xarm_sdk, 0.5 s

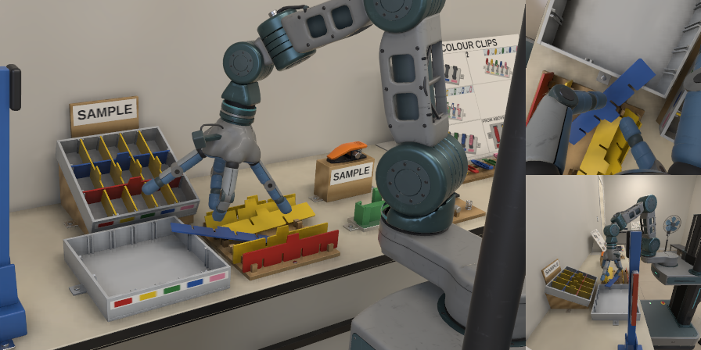R 504 215 86, 2 20 -98, 94 -35 -5, 30, tips 0 -25 157, 124 0 138, 0 25 158, -124 0 138. Camera -513 776 636, 78 -50 -39, -52 -85 5
arm.set_servo_cartesian([503.9, 215.2, 85.7, -176.9, -10.9, 69.0])
arm.set_gripper_position(161)
arm.move_thumb(0.0, -24.7, 157.5)
arm.move_index(123.8, 0.0, 138.4)
arm.move_middle(0.0, 24.7, 157.7)
arm.move_ring(-124.0, 0.0, 138.2)

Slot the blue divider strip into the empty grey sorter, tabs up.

arm.set_servo_cartesian([505.5, 220.8, 56.6, -175.3, -11.0, 69.2])
arm.set_gripper_position(162)
arm.move_thumb(0.0, -24.7, 157.4)
arm.move_index(123.4, 0.0, 138.7)
arm.move_middle(0.0, 24.8, 157.7)
arm.move_ring(-124.0, 0.0, 138.0)
